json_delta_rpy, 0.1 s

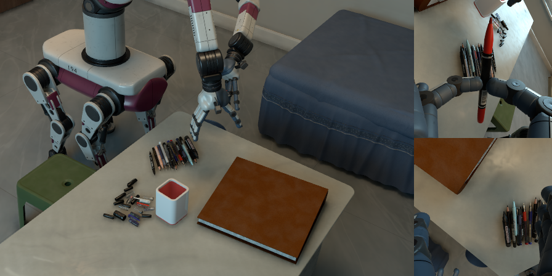R 717 -240 194, 17 2 -98, -66 -74 -13, 126, tips 0 -76 145, 23 74 146, 0 74 147, -23 74 147. L 591 -44 171, 14 -89 -44, -63 -42 65, 3, tips 0 13 129, 23 -89 140, 0 -8 132, -23 -77 145. Camera 1419 -1467 1240, -41 68 -61, 83 55 6

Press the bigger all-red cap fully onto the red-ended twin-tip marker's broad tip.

{"right": {"position": {"x": 9.7, "y": 8.0, "z": -0.3}, "rotation": {"roll": 1.1, "pitch": -1.5, "yaw": -3.4}}, "left": {"position": {"x": 0.9, "y": 1.8, "z": -1.3}, "rotation": {"roll": -0.2, "pitch": -3.3, "yaw": 1.2}, "grip": 0.00}}
